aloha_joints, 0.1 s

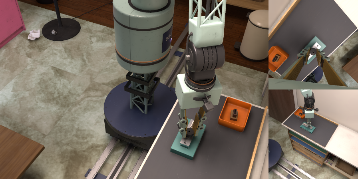R joints 53 41 121 0 18 2, 423 -514 94, 0 0 -100, -82 -58 0, 30. Torso joints 160. Base. Camera 546 -1182 976, -31 62 -72, 90 44 -1
[0.917, 0.719, 2.115, -0.003, 0.308, 0.042, 0.17, 0.160, 0.000, 0.000, 0.000]

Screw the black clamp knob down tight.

[0.917, 0.719, 2.115, -0.001, 0.308, 0.391, 0.00, 0.160, 0.000, 0.000, 0.000]
